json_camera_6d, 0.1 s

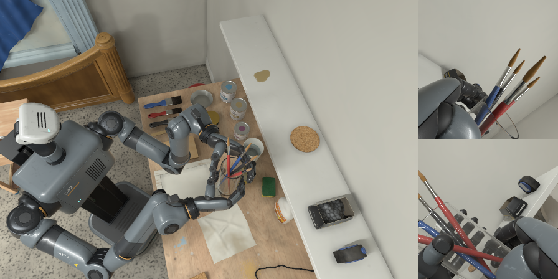R 66 110 829, 47 -78 40, 88 42 -21, 40, tips 17 16 123, 26 74 124, 6 71 124, -15 73 121. L 62 98 759, 0 89 -45, -100 -1 -2, 87, tips 17 5 123, 28 -99 125, 6 -98 125, -17 -98 121. Camera 2240, 1 -45 -89
{"right": {"position": [0.066, 0.110, 0.829], "rotation": [0.001, -0.457, -0.890, 0.882, 0.420, -0.214], "gripper": 0.040, "thumb": [0.017, 0.016, 0.123], "index": [0.026, 0.074, 0.124], "middle": [0.006, 0.071, 0.124], "ring": [-0.015, 0.073, 0.121]}, "left": {"position": [0.062, 0.098, 0.759], "rotation": [0.016, -0.448, -0.894, -1.000, -0.006, -0.015], "gripper": 0.087, "thumb": [0.017, 0.005, 0.123], "index": [0.028, -0.099, 0.125], "middle": [0.006, -0.098, 0.125], "ring": [-0.017, -0.098, 0.121]}}

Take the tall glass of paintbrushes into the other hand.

{"right": {"position": [0.065, 0.110, 0.828], "rotation": [0.002, -0.458, -0.889, 0.882, 0.420, -0.215], "gripper": 0.025, "thumb": [0.020, 0.042, 0.118], "index": [0.024, 0.056, 0.120], "middle": [0.006, 0.061, 0.121], "ring": [-0.015, 0.067, 0.120]}, "left": {"position": [0.061, 0.096, 0.760], "rotation": [0.016, -0.448, -0.894, -1.000, -0.006, -0.015], "gripper": 0.089, "thumb": [0.017, 0.006, 0.123], "index": [0.028, -0.099, 0.125], "middle": [0.006, -0.099, 0.125], "ring": [-0.017, -0.099, 0.121]}}
